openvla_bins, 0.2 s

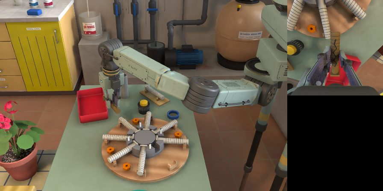R -130 32 1127, -5 81 58, -86 26 -43, 20. Base. Camera 775, -2 -83 -56

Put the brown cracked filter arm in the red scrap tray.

103 113 152 127 131 132 30 128 128 128
